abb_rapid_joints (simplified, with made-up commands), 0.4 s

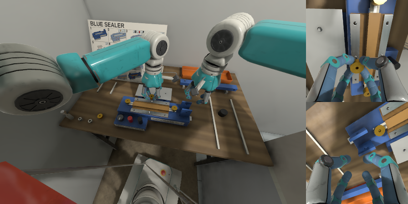R joints 50 14 -65 73 50 -85 39, 432 -51 144, 1 -2 -100, 90 43 0, 34, tips 0 -24 123, 24 0 123, 0 23 123, -23 0 123. L joints 28 4 -27 68 22 -98 87, 411 128 90, -16 -1 -99, -56 -82 11, 18, tips 0 15 123, 15 0 123, 0 -17 123, -16 0 123. Torso joints 653. Base. Head 20 55. Camera 144 25 456, 54 20 -82, 34 -94 0
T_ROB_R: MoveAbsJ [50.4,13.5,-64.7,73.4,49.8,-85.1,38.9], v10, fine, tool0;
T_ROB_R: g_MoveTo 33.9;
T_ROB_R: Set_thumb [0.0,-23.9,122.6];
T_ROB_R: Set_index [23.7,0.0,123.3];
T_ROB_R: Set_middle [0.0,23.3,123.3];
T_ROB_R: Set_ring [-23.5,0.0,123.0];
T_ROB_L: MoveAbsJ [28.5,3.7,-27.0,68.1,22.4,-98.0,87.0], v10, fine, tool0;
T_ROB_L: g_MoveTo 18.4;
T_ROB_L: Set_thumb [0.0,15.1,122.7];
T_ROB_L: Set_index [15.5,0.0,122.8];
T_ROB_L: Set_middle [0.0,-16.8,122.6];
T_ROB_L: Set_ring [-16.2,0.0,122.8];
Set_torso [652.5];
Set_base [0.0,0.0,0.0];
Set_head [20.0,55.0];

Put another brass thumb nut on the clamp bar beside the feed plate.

T_ROB_R: g_MoveTo 33.8;
T_ROB_R: Set_thumb [0.0,-23.3,122.6];
T_ROB_R: Set_index [23.3,0.0,122.9];
T_ROB_R: Set_middle [0.0,22.8,122.9];
T_ROB_R: Set_ring [-23.6,0.0,123.0];
T_ROB_L: MoveAbsJ [28.3,3.4,-27.3,66.8,22.2,-96.7,86.8], v20, fine, tool0;
T_ROB_L: g_MoveTo 4.0;
T_ROB_L: Set_thumb [0.0,6.3,118.3];
T_ROB_L: Set_index [2.2,0.0,116.0];
T_ROB_L: Set_middle [0.0,-3.7,116.3];
T_ROB_L: Set_ring [-3.0,0.0,116.0];
Set_base [0.1,0.0,0.0];
